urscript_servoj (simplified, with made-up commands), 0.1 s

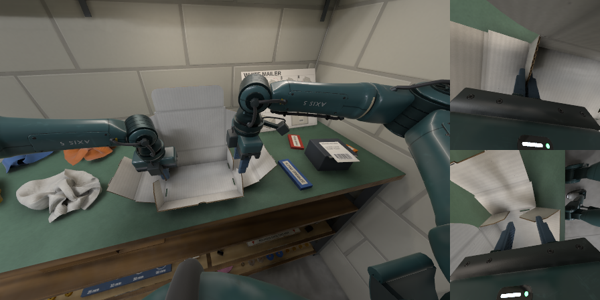R joints 104 40 -92 113 -85 87 -18, 430 -127 947, 14 4 -99, -99 1 -14, 44. L joints 105 31 -111 101 -94 69 -109, 503 111 867, 25 -1 -97, -1 -100 1, 2. Torso joints 303. Base. Camera 113 -18 1245, 78 -16 -61, -20 -98 0
right: servoj([1.8100, 0.7067, -1.6094, 1.9662, -1.4759, 1.5241, -0.3080])
right: rq_move(152)
left: servoj([1.8380, 0.5365, -1.9450, 1.7692, -1.6325, 1.2012, -1.9060])
left: rq_move(249)
set_torso([0.303])
set_base([0.000, 0.000, 0.0000])

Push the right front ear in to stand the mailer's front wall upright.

right: servoj([1.7971, 0.6979, -1.6160, 1.9426, -1.4883, 1.5157, -0.3234])
left: servoj([1.8262, 0.5325, -1.9474, 1.7526, -1.6230, 1.1982, -1.9194])
left: rq_move(246)
